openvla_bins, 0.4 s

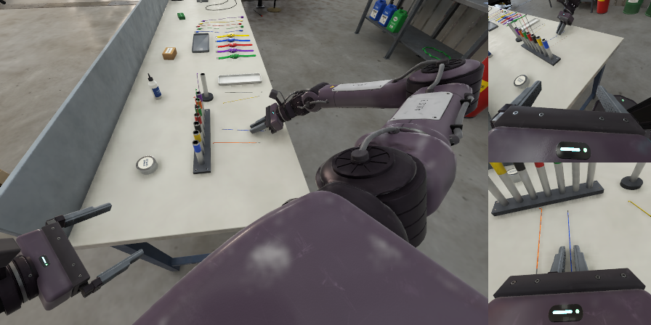R 38 -140 767, -79 32 52, 6 -80 59, 16. L -247 137 372, 50 -20 84, 68 70 -23, 110. Camera 549, 0 -59 -80

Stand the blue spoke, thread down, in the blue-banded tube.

128 128 128 128 129 127 0 128 128 128 128 128 128 255
